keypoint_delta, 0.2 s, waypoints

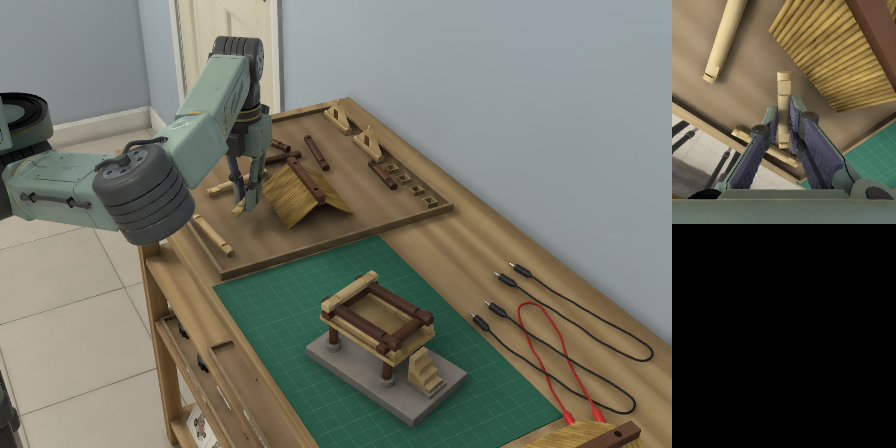R -144 729 1158, 0 100 0, 94 0 -34, 13. Base. Camera 779, 1 56 83, 100 -1 0

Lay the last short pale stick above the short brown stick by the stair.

R525479460512500497487500504 B500500500
